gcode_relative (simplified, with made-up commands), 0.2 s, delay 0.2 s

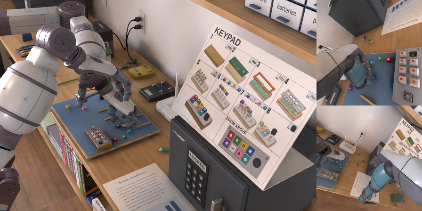R 498 -546 340, 0 0 -100, 100 0 0, 119, tips 21 -14 152, 30 130 154, 6 130 155. L 639 -329 38, 11 12 -99, -74 67 0, 1, tips 24 -41 133, 27 -70 135, 9 -55 82. Camera 243 -1536 1018, 34 75 -57, 92 -40 1

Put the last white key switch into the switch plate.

T2 G91 G1 X1.3 Y5.8 Z0.4 A4.5 B-3.9 C-0.1 S0.6
